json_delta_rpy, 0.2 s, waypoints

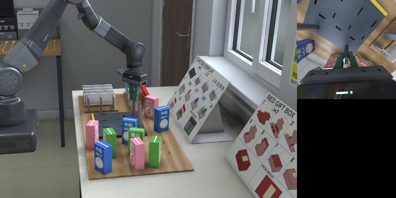R 600 136 912, 0 0 -100, -63 77 0, 17. Base. Camera 285 -1618 1575, 20 92 -35, 98 -20 2

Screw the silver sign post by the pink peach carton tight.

{"arm": {"position": {"x": 0.4, "y": 0.0, "z": 0.1}, "rotation": {"roll": -0.1, "pitch": 0.0, "yaw": -5.5}, "grip": 0.25}, "base": {"forward": 0.0, "left": -0.1, "turn_left": 0.0}}
